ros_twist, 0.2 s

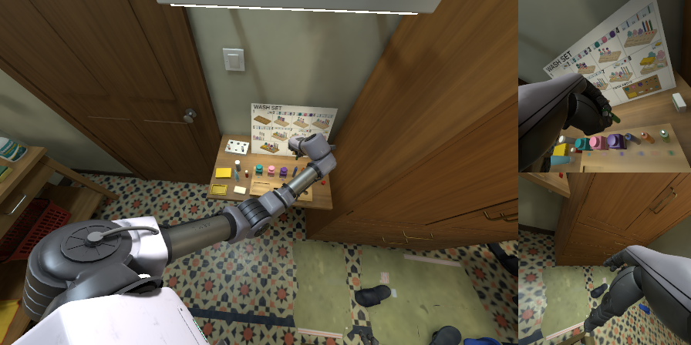R 270 -330 83, 0 0 -100, 100 0 0, 96, tips 15 -12 123, 26 105 124, 5 106 125, -16 106 122, -40 102 103. L 674 257 209, 3 1 -100, -54 -84 -3, 3, tips 14 -37 124, 22 -59 126, 5 -50 124, -12 -43 56, -28 -40 51. Base. Head 45 60. Camera 207 47 856, 35 36 -87, 71 -70 0

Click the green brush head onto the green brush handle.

right_twist: {linear: {x: 0.000, y: 0.000, z: 0.000}, angular: {x: 0.00, y: 0.00, z: 0.00}}
right_gripper: {position: 0.096}
right_thumb: {thumb_x: 0.000, thumb_y: 0.000, thumb_z: 0.000}
right_index: {index_x: 0.000, index_y: 0.000, index_z: 0.000}
right_middle: {middle_x: 0.000, middle_y: 0.000, middle_z: 0.000}
right_ring: {ring_x: 0.000, ring_y: 0.000, ring_z: 0.000}
right_little: {little_x: 0.000, little_y: 0.000, little_z: 0.000}
left_twist: {linear: {x: 0.073, y: -0.211, z: 0.024}, angular: {x: 0.02, y: -0.01, z: 0.03}}
left_gripper: {position: 0.000}
left_thumb: {thumb_x: 0.000, thumb_y: 0.000, thumb_z: 0.000}
left_index: {index_x: 0.000, index_y: 0.000, index_z: 0.000}
left_middle: {middle_x: 0.000, middle_y: 0.000, middle_z: 0.000}
left_ring: {ring_x: 0.000, ring_y: 0.000, ring_z: 0.000}
left_little: {little_x: 0.000, little_y: 0.000, little_z: 0.000}
cmd_vel: {linear: {x: 0.000, y: 0.000}, angular: {z: 0.00}}
head: {pan: 0.00, tilt: 0.00}
